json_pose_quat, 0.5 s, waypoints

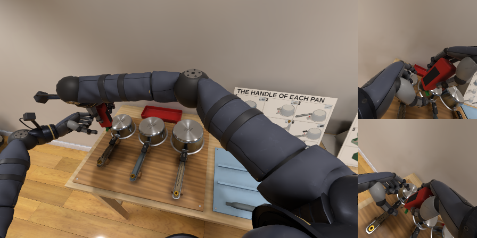R 637 88 1011, -1 2 -100, 97 -24 -1, 36, tips 15 27 124, 21 78 125, 4 78 125, -13 74 122, -27 87 110. L 652 123 970, -24 -90 -37, -97 26 0, 52, tips 15 -1 124, 15 -92 125, 6 -44 74, -10 -40 66, -22 -39 60. Base. Head -23 46. Camera 125 -31 1434, 64 -27 -72, -39 -92 0
{"right": {"position": [0.637, 0.088, 1.011], "rotation": [0.008, -0.788, -0.616, -0.003], "gripper": 0.036, "thumb": [0.015, 0.027, 0.124], "index": [0.021, 0.078, 0.125], "middle": [0.004, 0.078, 0.125], "ring": [-0.013, 0.074, 0.122], "little": [-0.027, 0.087, 0.110]}, "left": {"position": [0.652, 0.123, 0.970], "rotation": [0.444, 0.505, -0.657, 0.340], "gripper": 0.052, "thumb": [0.015, -0.001, 0.124], "index": [0.015, -0.092, 0.125], "middle": [0.006, -0.044, 0.074], "ring": [-0.010, -0.040, 0.066], "little": [-0.022, -0.039, 0.060]}, "base": [0.000, 0.000, 0.000], "head": [-0.400, 0.799]}

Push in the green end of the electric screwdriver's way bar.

{"right": {"position": [0.637, 0.088, 1.012], "rotation": [0.008, -0.788, -0.616, -0.004], "gripper": 0.020, "thumb": [0.017, 0.060, 0.111], "index": [0.020, 0.057, 0.120], "middle": [0.004, 0.067, 0.123], "ring": [-0.012, 0.070, 0.121], "little": [-0.027, 0.088, 0.110]}, "left": {"position": [0.656, 0.082, 0.953], "rotation": [0.444, 0.503, -0.660, 0.339], "index": [0.015, -0.091, 0.125], "ring": [-0.010, -0.041, 0.066], "little": [-0.021, -0.039, 0.060]}, "head": [-0.402, 0.798]}
